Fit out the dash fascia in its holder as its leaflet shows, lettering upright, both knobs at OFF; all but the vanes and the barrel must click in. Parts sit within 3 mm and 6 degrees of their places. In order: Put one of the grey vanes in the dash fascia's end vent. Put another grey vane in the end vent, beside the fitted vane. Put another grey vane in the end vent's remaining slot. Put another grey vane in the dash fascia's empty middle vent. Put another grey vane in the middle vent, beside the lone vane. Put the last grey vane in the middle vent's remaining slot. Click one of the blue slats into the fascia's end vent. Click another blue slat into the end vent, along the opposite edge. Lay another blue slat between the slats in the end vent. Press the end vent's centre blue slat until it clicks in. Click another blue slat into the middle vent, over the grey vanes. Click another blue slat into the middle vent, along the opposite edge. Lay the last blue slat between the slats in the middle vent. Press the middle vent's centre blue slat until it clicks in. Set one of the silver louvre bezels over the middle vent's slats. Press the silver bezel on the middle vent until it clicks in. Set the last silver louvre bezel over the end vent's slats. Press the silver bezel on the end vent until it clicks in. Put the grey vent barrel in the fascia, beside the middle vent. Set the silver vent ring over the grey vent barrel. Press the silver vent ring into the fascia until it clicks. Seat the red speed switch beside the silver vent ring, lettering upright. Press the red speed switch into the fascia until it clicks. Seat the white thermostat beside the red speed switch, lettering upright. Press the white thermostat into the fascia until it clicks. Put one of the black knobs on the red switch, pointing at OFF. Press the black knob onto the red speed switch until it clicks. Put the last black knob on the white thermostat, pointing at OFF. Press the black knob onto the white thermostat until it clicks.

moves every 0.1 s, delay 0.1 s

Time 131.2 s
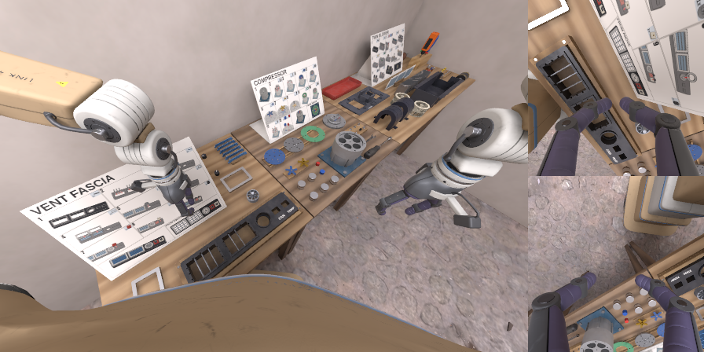C555 R580600294500600500400500499050t500466646i500533647e625520270 L445616307500600501473500596009t500513646i500487647e400522302

L467474511500467501500e474486479
L468474511500467501500e477483478
L468474511500467500500e480482477
L468473511500467500500e483486479
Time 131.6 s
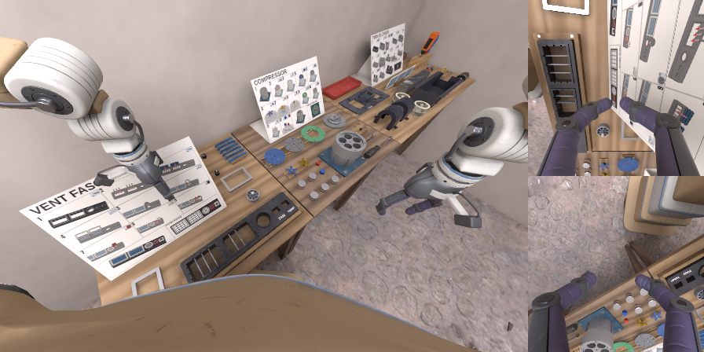C555 R580600294500600500400500499050t500466646i500533647e625520270 L431605312500600500431500573009t500513646i500487647e387516293

L467473511500467501500e485487480
L467474511499467501500e489487482
L467474512500467501500e492488484
L468473512500467501500e495486485
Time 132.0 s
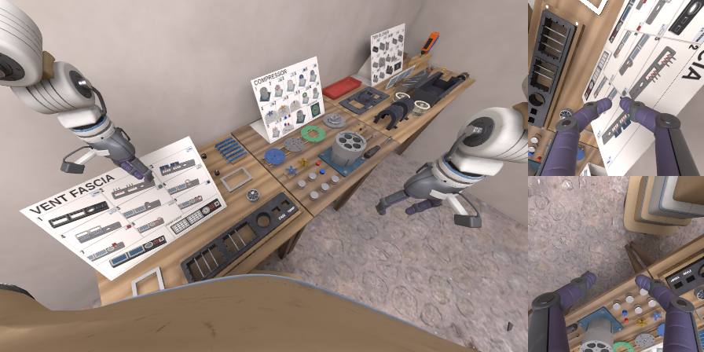C555 R580600294500600500400500499050t500466646i500533647e625520270 L418594317500600500405500532009t500513646i500487647e380510284

L468474511500468501500e497487488
L467473511500467500500e499487489
L466476511500467501500e502487492
L462490511500469501500e500496496
